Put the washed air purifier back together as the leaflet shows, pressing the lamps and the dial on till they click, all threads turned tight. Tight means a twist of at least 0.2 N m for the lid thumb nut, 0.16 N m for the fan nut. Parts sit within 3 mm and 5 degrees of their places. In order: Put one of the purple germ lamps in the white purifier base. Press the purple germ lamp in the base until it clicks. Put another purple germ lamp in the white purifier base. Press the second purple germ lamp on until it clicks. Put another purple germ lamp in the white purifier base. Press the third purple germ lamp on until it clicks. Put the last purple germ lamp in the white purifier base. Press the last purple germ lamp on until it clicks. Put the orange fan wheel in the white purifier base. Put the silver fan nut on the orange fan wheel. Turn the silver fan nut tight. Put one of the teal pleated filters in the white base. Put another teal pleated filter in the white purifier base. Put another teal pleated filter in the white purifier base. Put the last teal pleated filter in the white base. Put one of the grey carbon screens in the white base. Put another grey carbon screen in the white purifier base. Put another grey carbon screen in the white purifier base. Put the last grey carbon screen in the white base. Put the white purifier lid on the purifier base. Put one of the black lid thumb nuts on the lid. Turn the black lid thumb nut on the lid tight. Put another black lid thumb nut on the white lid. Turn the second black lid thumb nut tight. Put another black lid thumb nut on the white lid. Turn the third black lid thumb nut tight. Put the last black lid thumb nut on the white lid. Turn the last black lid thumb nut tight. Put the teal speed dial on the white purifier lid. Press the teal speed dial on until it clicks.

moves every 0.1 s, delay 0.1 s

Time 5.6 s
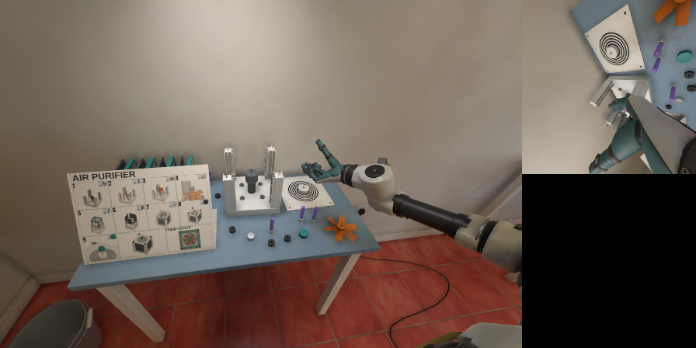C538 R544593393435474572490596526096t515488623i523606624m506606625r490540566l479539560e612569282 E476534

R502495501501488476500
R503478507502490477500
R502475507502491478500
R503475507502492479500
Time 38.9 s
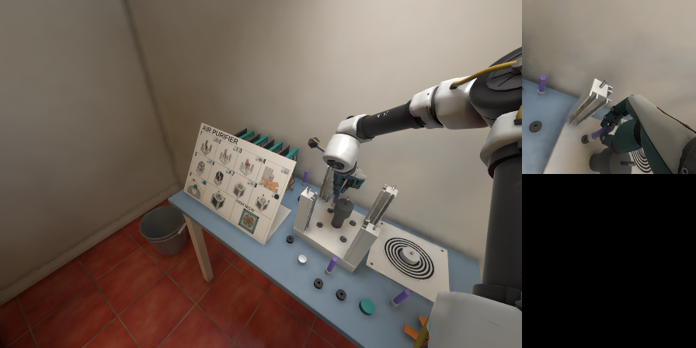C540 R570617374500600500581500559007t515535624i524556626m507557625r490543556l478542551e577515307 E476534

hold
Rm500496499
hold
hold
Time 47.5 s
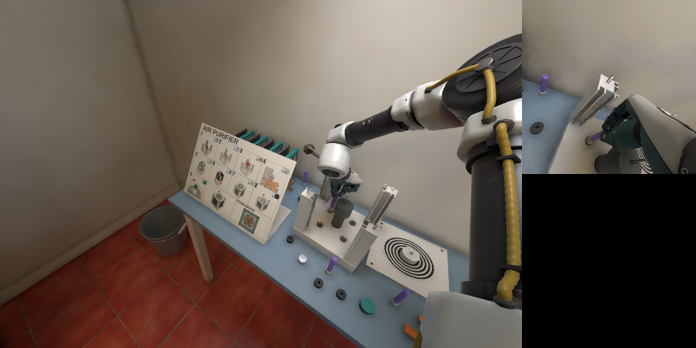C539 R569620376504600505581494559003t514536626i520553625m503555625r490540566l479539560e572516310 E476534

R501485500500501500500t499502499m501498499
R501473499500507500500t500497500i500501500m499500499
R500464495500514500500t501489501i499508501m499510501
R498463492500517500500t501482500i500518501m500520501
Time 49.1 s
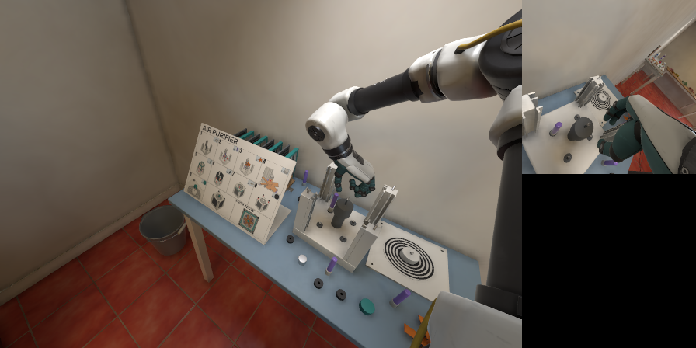C539 R565597353503600500595497470034t515522624i524571625m507571625r490540566l479539560e570505303 E476534

R492495476499519500500
R491497474500519500500
R491498472500519501500
R491499468500520501500
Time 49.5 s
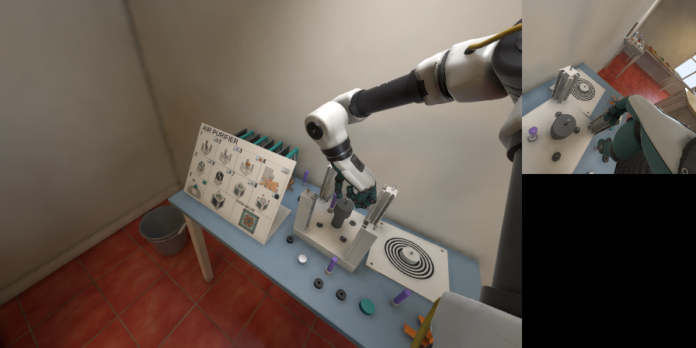C539 R561596342503600499583498444034t515522624i524571625m507571625r490540566l479539560e572505302 E476534

R491503465500519501500
R492511466500519501500
R493519469500519501500
R495529476500519500500
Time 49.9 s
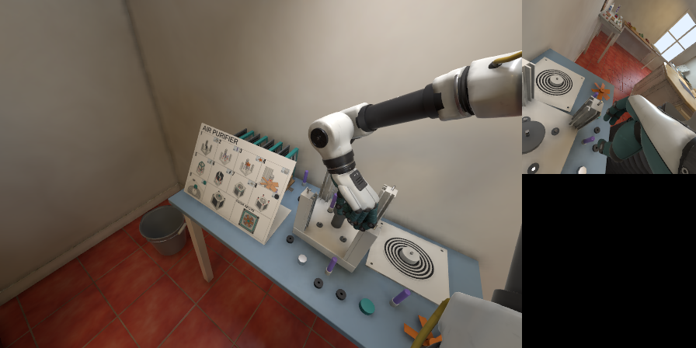C539 R558599329501600499563499423034t515522624i524571625m507571625r490540566l479539560e580508300 E476534

R497536483500519500500
R498540490500518501500
R498539494501517501500
R499530496501513500500
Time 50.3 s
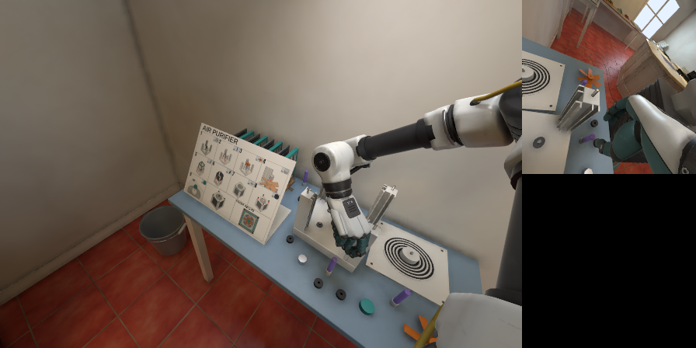C539 R556616322500600499540499408034t515522624i524571625m507571625r490540566l479539560e585518303 E476534

R499519498500508500500
R499507498
R500501499
R500498499
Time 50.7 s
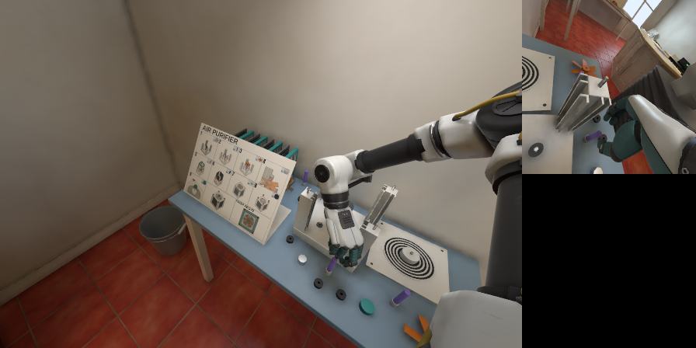C539 R556623322500600499530499405034t515522624i524571625m507571625r490540566l479539560e585523306 E476534

hold
E498500
E482504
E453510
E419516
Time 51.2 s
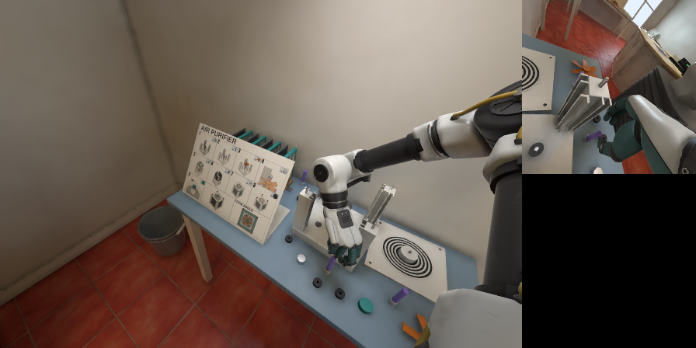C540 R554623323500600499532499405034t515522624i524571625m507571625r490540566l479539560e584523308 E475534

E394521
E384523
E394521
E420516
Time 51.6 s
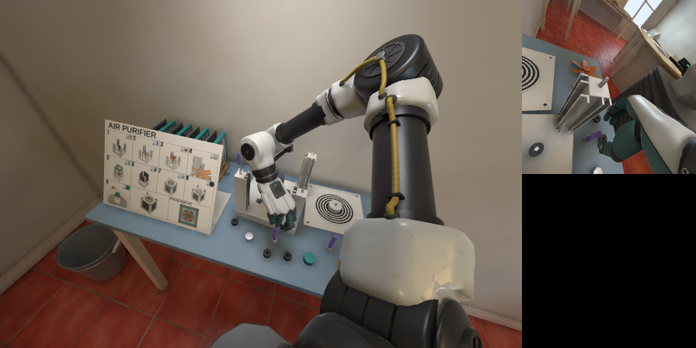C543 R513622338500600499567499425034t515522624i524571625m507571625r490540566l479539560e546522335 E452539

hold
hold
hold
hold
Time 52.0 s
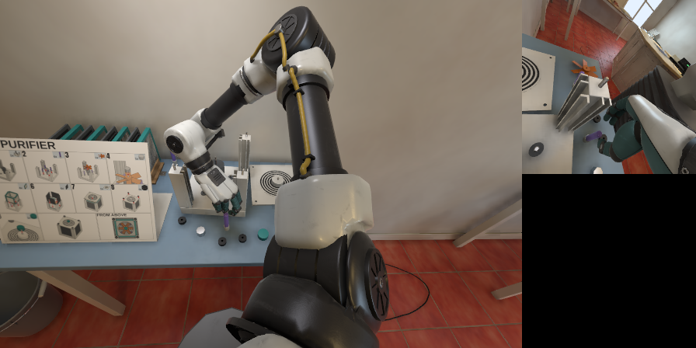C545 R483621339501600500584499446034t515522624i524571625m507571625r490540566l479539560e515521345 E436542

hold
hold
hold
R500504498
R500511497501500501500
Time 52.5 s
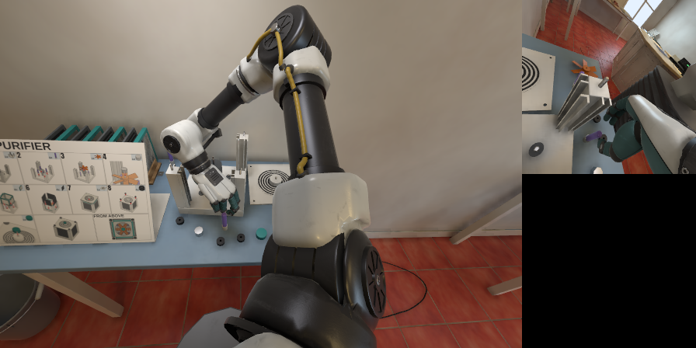C545 R482622339501600500585499447034t515522624i524571625m507571625r490540566l479539560e514521345 E436542

R500518497
R500522497
R500519498
R500513498
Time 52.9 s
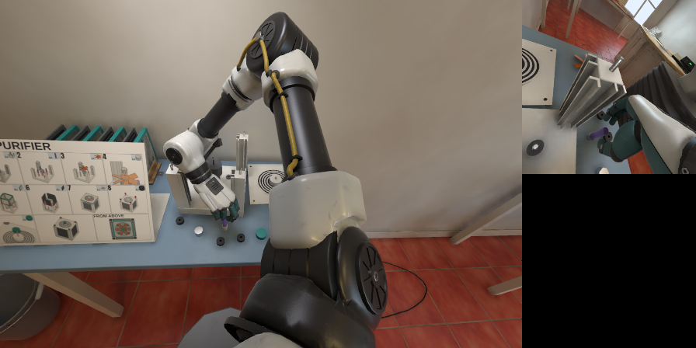C545 R482630338500600500585500447034t515522624i524571625m507571625r490540566l479539560e509524345 E436542

R501506499
R501501499
hold
hold
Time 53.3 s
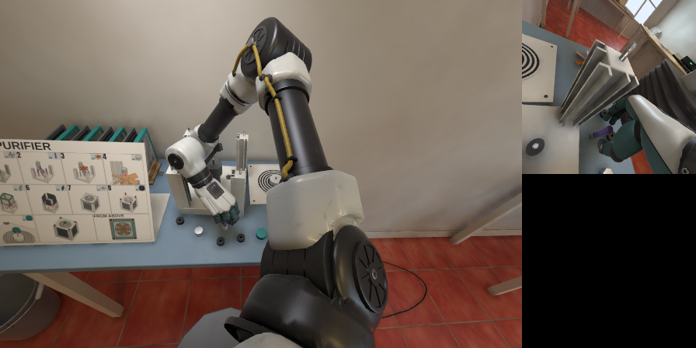C545 R482633338500600500585500447034t515522624i524571625m507571625r490540566l479539560e507525346 E436542

Rt500504500i500495500m500495500
hold
Rt500504500i500495500m500495500
Rt500503500i500495500m500495500
Rt500503500i500495500m500495500
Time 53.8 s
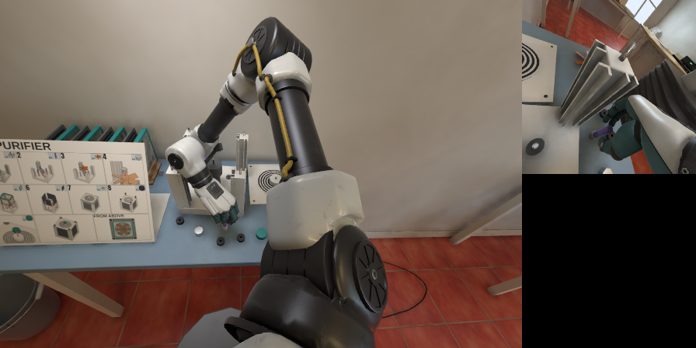C545 R482633338500600500585500447025t515526624i524566625m507566625r490540566l479539560e507525346 E436542

Rt500503500i500495500m500495500
Rt500503500i500495500m500495500
Rt500504500i500495500m500495500
Ri500495500m500495500
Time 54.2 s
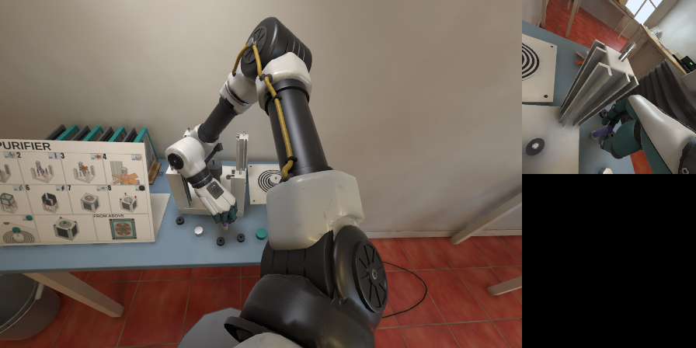C545 R482633338500600500585500447016t515529624i524560626m507560625r490540566l479539560e507525346 E436542

Rt499504500i500494500m500495500
Rt499499500i500494500m500499500
Rt500502499i499499499m499499499
Rt501507498i499499498m499497498r500500498l500500499
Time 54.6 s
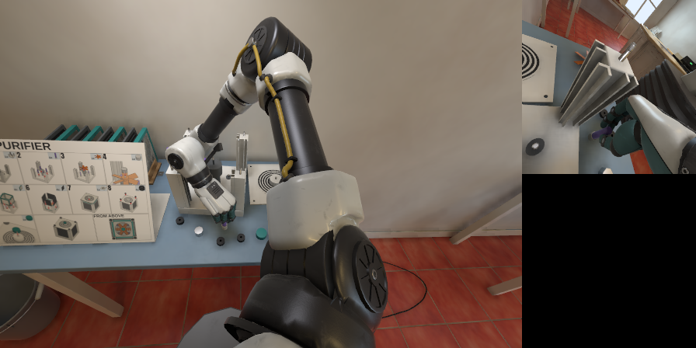C545 R482633338500600500585500447009t515531625i524554626m507556626r490540566l479539560e507525346 E436542

Rt501510497i499499498m500496498r500500497l501500497
Rt501508498
Ri499497499r500500497l501500497
Rt500506499i499496499r500500497l500500497
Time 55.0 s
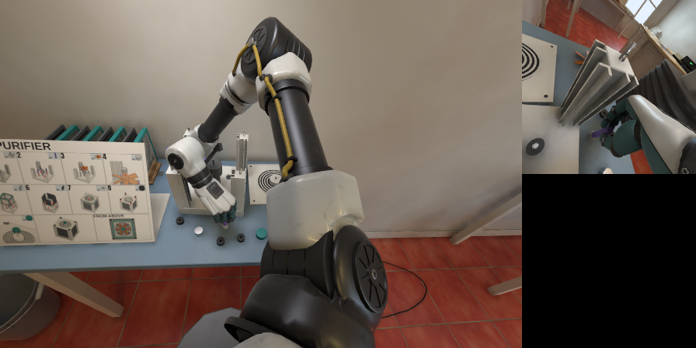C545 R482633338500600500585500447008t516533624i524555625m507556625r490540564l479539557e507525346 E436542

Rr500500497
Rr500500497l500500498
hold
Rt500507498r500501498l500501498
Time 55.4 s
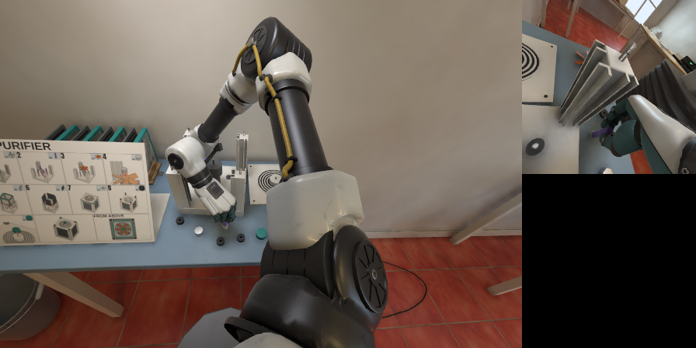C545 R482633338500600500585500447008t516532624i523554625m507556625r491540560l479539554e507525346 E436542

hold
R500494499
R500487499i500497499r499501499l500501499
R500475499
R500461499
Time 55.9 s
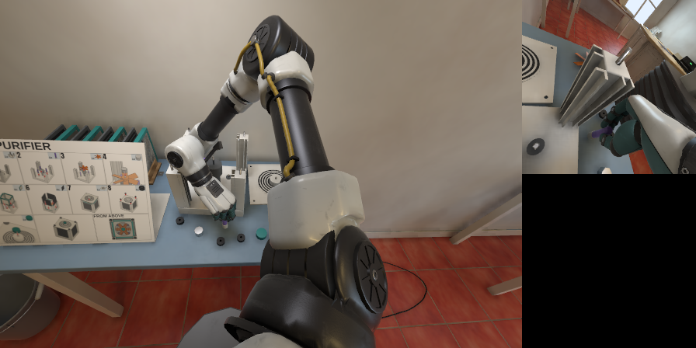C545 R482631338500600500585500447008t516532624i524554625m507556625r490541558l479540552e509524346 E436542

R498451501500499500500r500501499l500501499
R496446503500498500500
R491449509500496500500t500509498m499495498r500501499
R484457517500494500500t500510497i498496498r500501499
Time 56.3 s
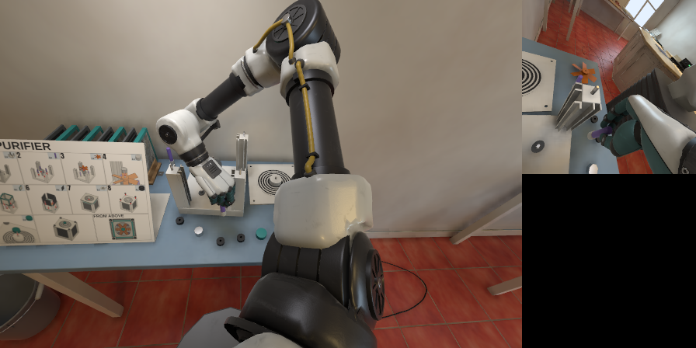C545 R481612339499600500585501448007t516532624i524554625m507556625r490542557l478541551e518518343 E436542

R485466528500491499500m499494497
R493475540500490499500
R506481547500491500500
R517483549501493500500
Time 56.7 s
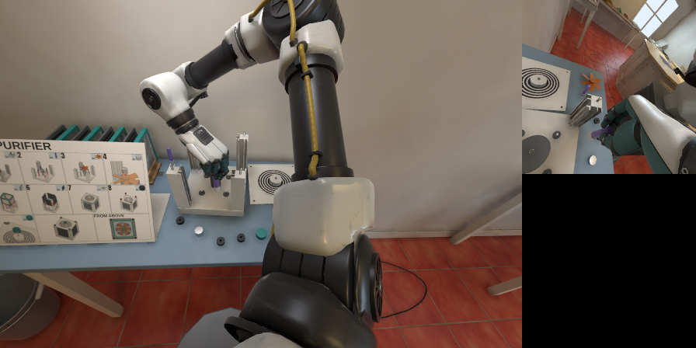C545 R476597351500600500591500458007t516533624i523555625m506555625r490543556l478542551e515511340 E436542

R520488549501494500500
R516497549501494500500
R506510546501494500500
R496526539501494499500
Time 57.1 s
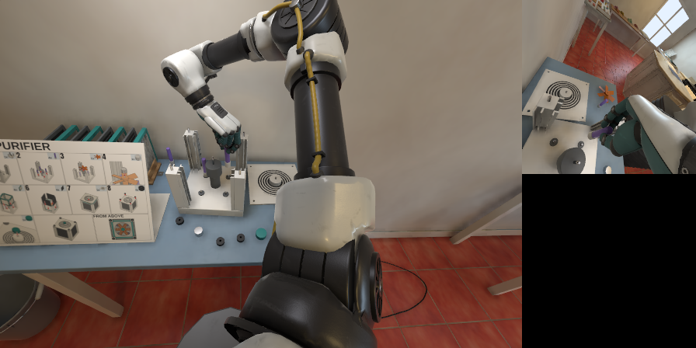C545 R482593373499600499595501467007t516533624i523555625m506555625r490543556l478542551e518515342 E436542

R491538528501494499500
R493545517501495500500
R497541508
R500528502501498501500t499509497
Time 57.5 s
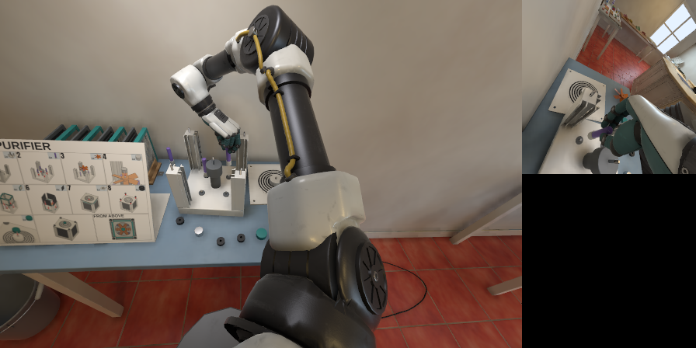C545 R480608386500600499597500475007t516533624i523555625m506555625r490543556l478542551e506523344 E436542

R501514499
Rt499508498i500496499m500495498
Rt499506499i500498500m500496499
R500499498t499506498
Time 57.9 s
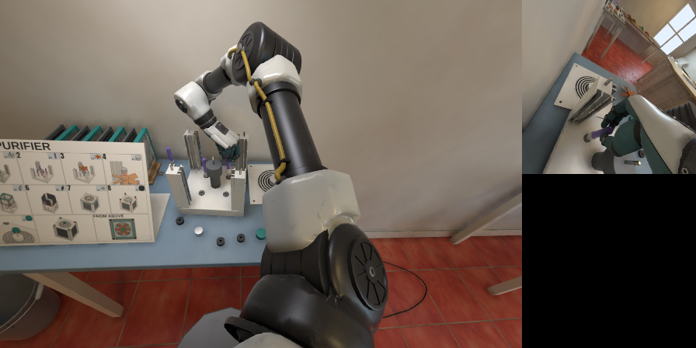C545 R480617387499600500597501477007t515533624i523554625m506555625r490543556l478542551e503527345 E436542

Rm500496498
Ri499497499
hold
hold
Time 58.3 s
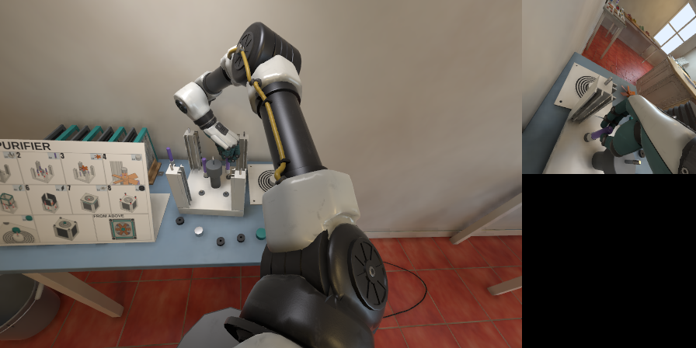C545 R480617387499600500597501477007t515533624i524555625m506556625r490543556l478542551e503527345 E436542

hold
R501498498500500499500
R501500498498500498500
R501502498
R501503499499500499500
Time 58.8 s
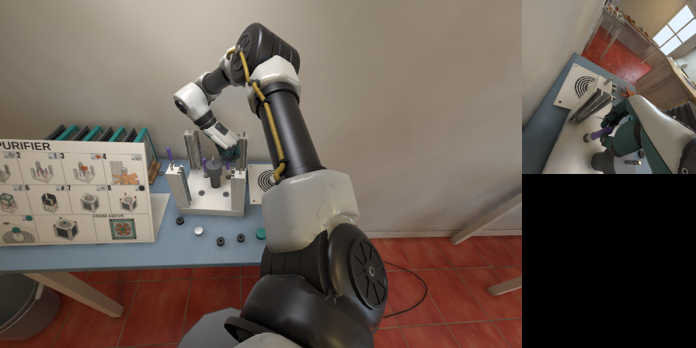C545 R480617387501600498597499477007t515533624i523554625m506556625r490543556l478542551e502528345 E436542

R501503498499500499500
R501503498
R501503499
R501503499
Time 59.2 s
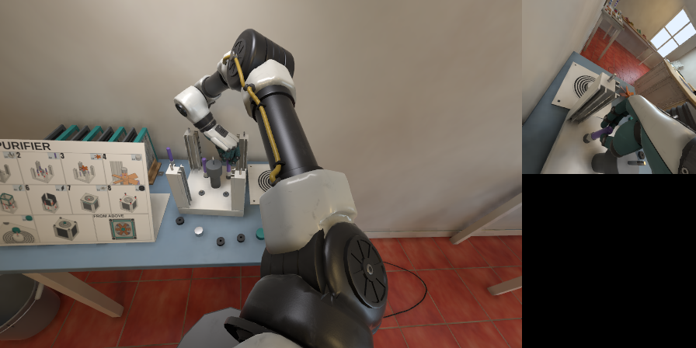C545 R480619387502600497597497477007t515533624i523554625m506556625r490543556l478542551e500529346 E436542

R500504498
R500504498
R500503499
R501503499
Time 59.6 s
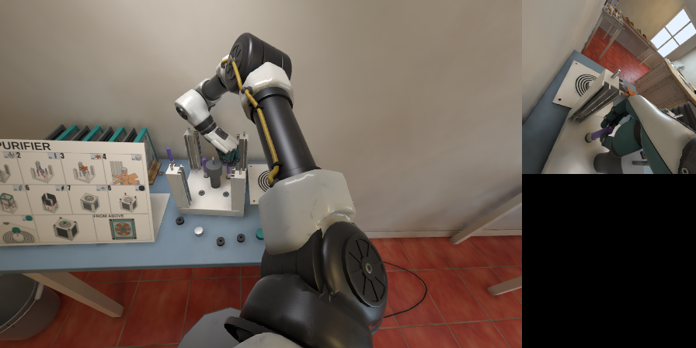C545 R480622387502600497597497477007t515533624i523554625m506556625r490543556l478542551e499531346 E436542

R501502498
R501497498t500508498m500495498
hold
hold
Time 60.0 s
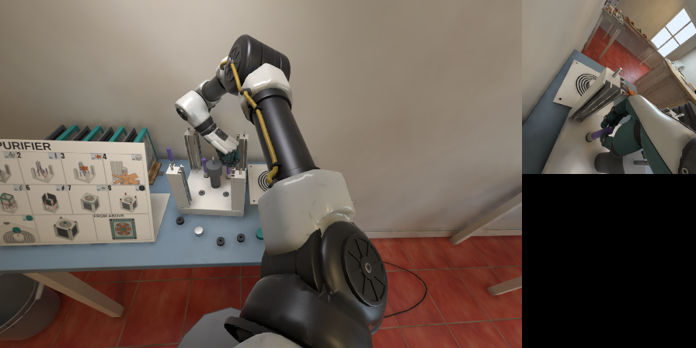C545 R480622387502600497597497477007t515533624i523554625m506556625r490543556l478542551e499531346 E436542

hold
hold
hold
Rt500506499
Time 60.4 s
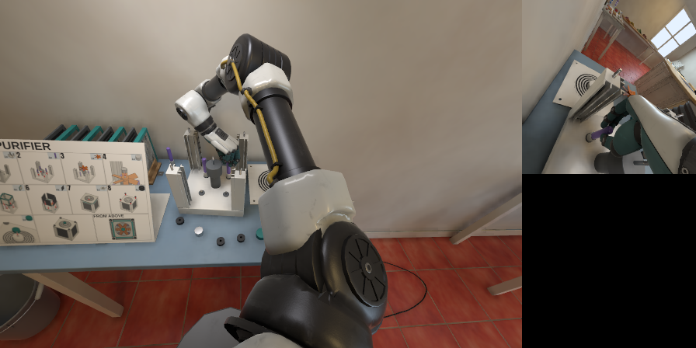C545 R480622387502600497597497477007t515533624i523554625m506556625r490543556l478542551e499531346 E436542

hold
hold
Rt500504499i500499500m500498499
Rt500500499i500501500m500501500
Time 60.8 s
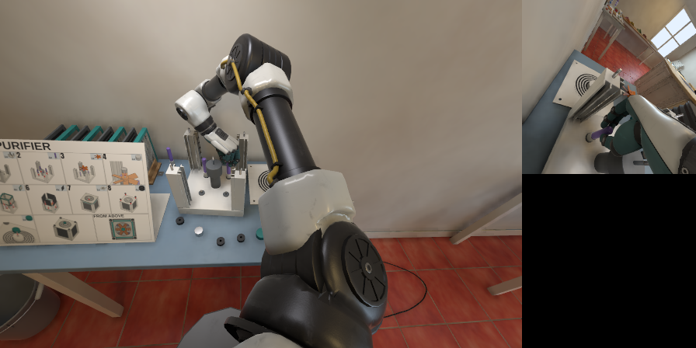C545 R480622387502600497597497477007t515532624i523554625m506556625r490543556l478542551e499531346 E436542

Rt500498500i500502500m500502500
Rt500496500i500504500m500504500
Rt500494500i500510500m500509500r500499502l500499501
Rr500499504l501497503
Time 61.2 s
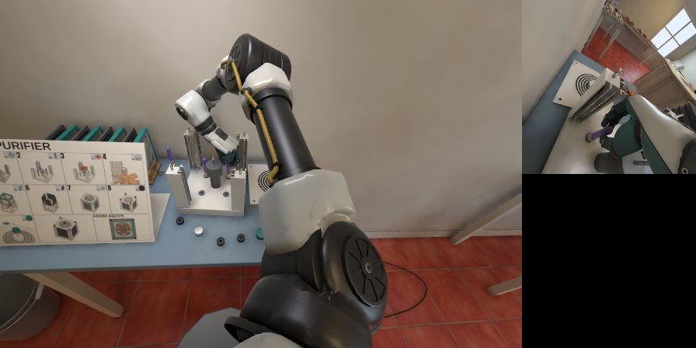C545 R480622387502600497597497477014t515529624i524558625m506559625r490543556l478542551e499531346 E436542

Rt500500501i500506500m500505500l501498505
Rm500501500r500499506
Rt500502500r500499505l500500502
Rr500499505l500500502
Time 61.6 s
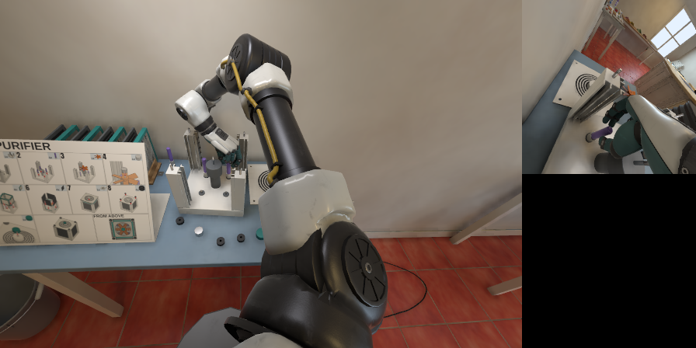C545 R480622387502600497597497477023t515528625i524565625m506566625r490541562l479539556e499531346 E436542

R501495498r500500502
R501490498r500500501l500500502
R500486499r500500501
R499485500l500500502
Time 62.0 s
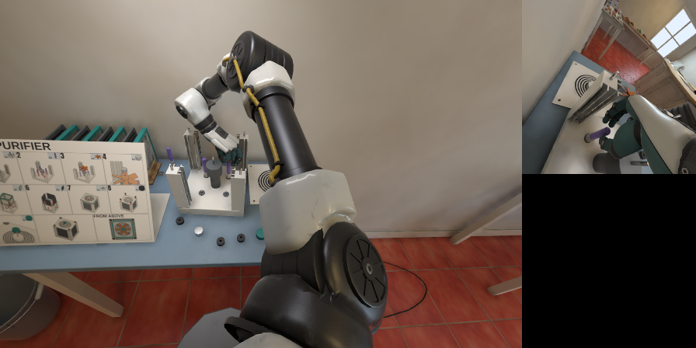C545 R480620387502600497597497477022t515528624i524565625m506565625r490540565l478539558e500530346 E436542

R499488500
hold
hold
Rl501500500
R501498498
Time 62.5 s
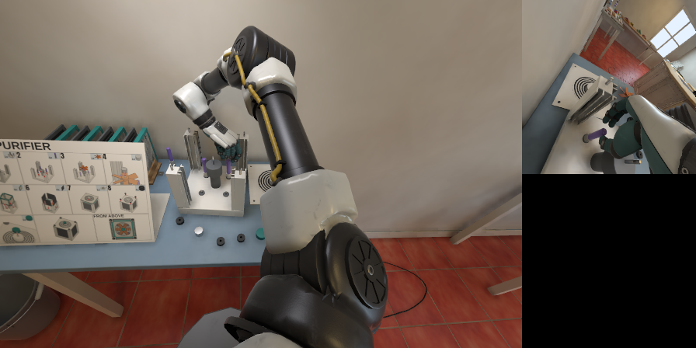C545 R480617387502600497597497477022t515528624i524565625m506565625r490540566l478539559e501528345 E436542

Rt501511500i497487498m498487498
hold
Rt501509500i498489499
hold
hold
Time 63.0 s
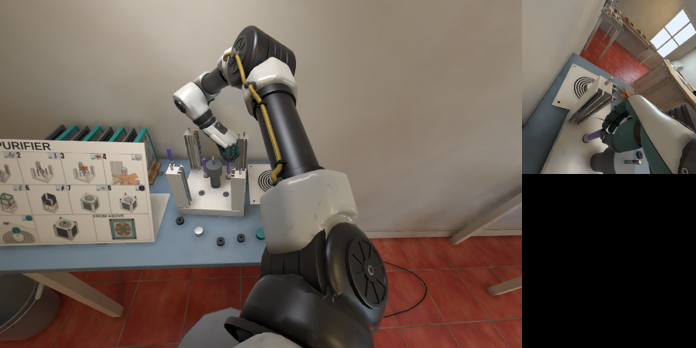C545 R480617387502600497597497477000t516538624i521553624m505553624r490540566l479539559e501528345 E436542

hold
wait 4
R501499499
R500501499
R500503498
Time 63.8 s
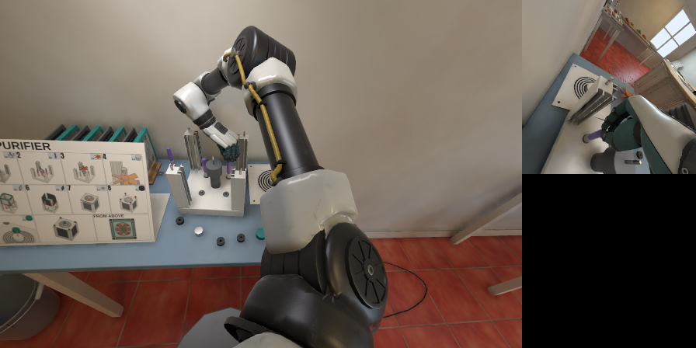C545 R480617387502600497597497477000t516539624i521552624m504553623r490540566l479539559e501528345 E436542

R501503498t500501500
R501505498t499502500m499499501
R501507499i500499499
R501509499t499503499
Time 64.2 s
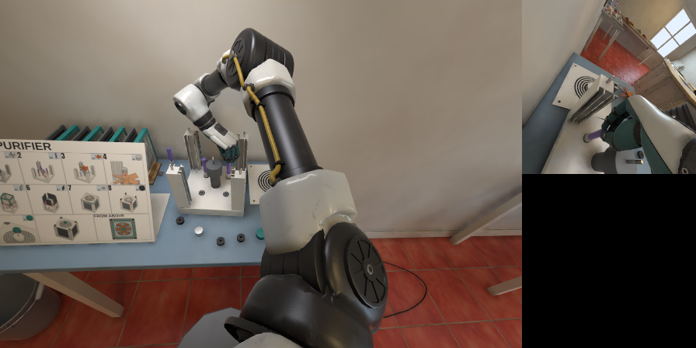C545 R480618388502600497597497477000t516538625i521553625m504552624r490540566l479539559e500529346 E436542

R501510499t498503499i500497498
R502512498t498504499i499496498m501499500
R502513498t498505499i499493498m502497498
R502515498
